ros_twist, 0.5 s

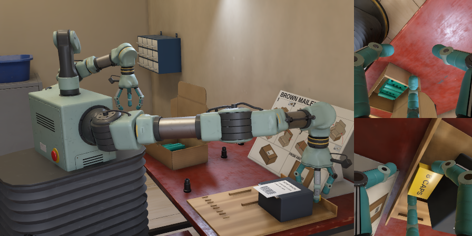R 522 -596 43, 0 0 -100, -92 40 0, 64, tips 0 -38 147, 36 20 147, -37 19 148. L 440 309 171, 0 0 -100, 55 83 0, 67, tips 0 41 144, 36 -20 144, -36 -20 144. Base. Camera -520 -1244 604, 60 76 -26, 78 -63 -3

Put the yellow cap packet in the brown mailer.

right_twist: {linear: {x: 0.000, y: 0.000, z: 0.131}, angular: {x: 0.00, y: 0.00, z: 0.00}}
right_gripper: {position: 0.050}
right_thumb: {thumb_x: 0.000, thumb_y: 0.000, thumb_z: 0.000}
right_index: {index_x: -0.007, index_y: 0.000, index_z: 0.000}
right_middle: {middle_x: 0.009, middle_y: -0.001, middle_z: -0.003}
left_twist: {linear: {x: 0.000, y: 0.000, z: 0.000}, angular: {x: 0.00, y: 0.00, z: 0.00}}
left_gripper: {position: 0.067}
left_thumb: {thumb_x: 0.000, thumb_y: 0.000, thumb_z: 0.000}
left_index: {index_x: 0.000, index_y: 0.000, index_z: 0.000}
left_middle: {middle_x: 0.000, middle_y: 0.000, middle_z: 0.000}
cmd_vel: {linear: {x: 0.000, y: 0.000}, angular: {z: 0.000}}
